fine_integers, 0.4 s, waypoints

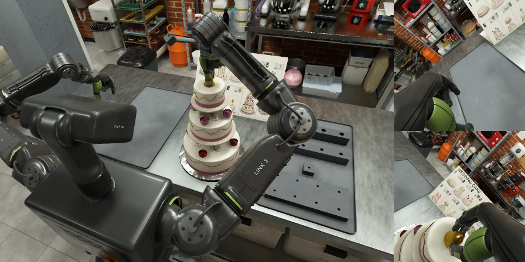R 483 -79 386, 0 0 -100, 96 27 -1, 19, tips 16 29 124, 24 63 125, 6 63 125, -10 43 56, -22 42 51. L 437 348 247, -1 0 -100, -100 0 1, 39, tips 15 -10 124, 15 -83 125, 6 -44 74, -10 -40 66, -21 -39 60. Base. Camera -153 -335 826, 64 32 -70, 38 -92 -7
48285,-7877,38575,-19035,-24986,102,1937,1572,2876,12436,2402,6311,12534,630,6316,12527,-1001,4256,5610,-2210,4199,5097,43732,34826,24663,22135,-22197,-6,3861,1455,-989,12415,1465,-8345,12522,601,-4355,7431,-979,-3981,6596,-2123,-3882,5959,0,0,0

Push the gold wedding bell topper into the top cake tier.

48214,-7837,38679,-19029,-24988,103,2781,1554,2393,12453,2431,6790,12572,638,6805,12551,-1028,4187,5619,-2155,4158,5098,43724,34827,24666,22141,-22199,-11,3882,1467,-1027,12416,1466,-8362,12523,602,-4356,7441,-982,-3983,6594,-2097,-3883,5973,-7,23,1
